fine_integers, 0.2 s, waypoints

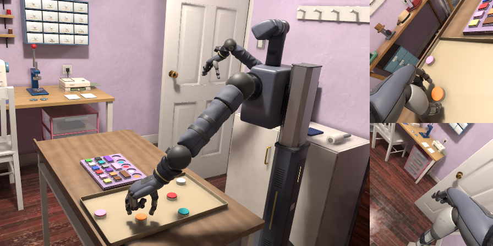R 540 -184 313, 0 0 -100, 100 0 0, 96, tips 15 -12 123, 21 106 124, 4 106 125, -13 107 122, -28 104 102. L 7 808 39, 0 0 -100, -66 -75 0, 33, tips 15 -15 125, 15 -82 125, 6 -43 74, -10 -40 66, -22 -39 59. Camera -648 1389 616, 63 -72 -30, -74 -67 8
54043,-18399,31296,-22213,-22214,5,9600,1493,-1202,12307,2112,10563,12424,394,10632,12533,-1255,10667,12163,-2816,10435,10224,728,80822,3884,29359,-11165,42,3266,1485,-1484,12453,1493,-8169,12548,641,-4332,7430,-956,-4021,6591,-2169,-3929,5944

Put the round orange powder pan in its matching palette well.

54047,-18404,31295,-22227,-22198,3,9600,1492,-1200,12307,2112,10562,12425,393,10631,12533,-1256,10666,12164,-2816,10434,10224,727,80834,3055,29358,-11167,34,2964,1483,-1607,12454,1492,-7797,12548,642,-4367,7414,-959,-4012,6590,-2115,-3915,5916
